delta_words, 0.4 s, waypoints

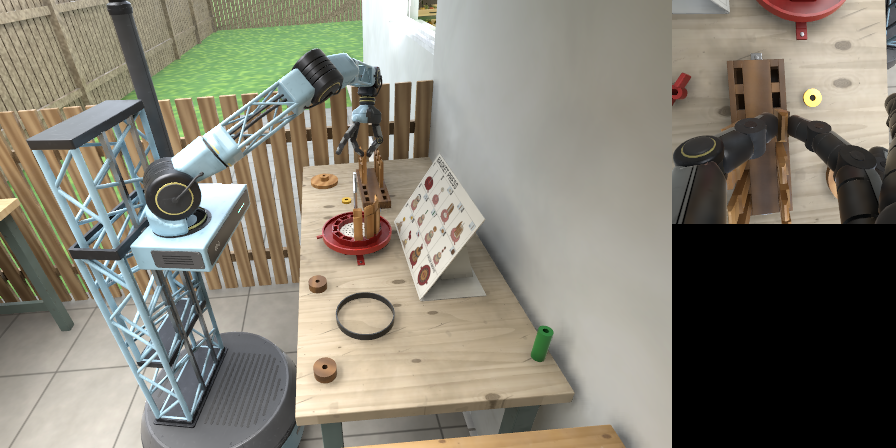R 76 631 1485, -9 91 -40, -100 -8 5, 3, tips 0 -16 175, 30 102 173, 0 10 177, -30 103 173. Base. Camera 829, -3 54 84, 100 6 0

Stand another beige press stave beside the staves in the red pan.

R right 4 up 38 near 65 cw 33 close 3t500512495i500498501m500480490r500496502 B500500500
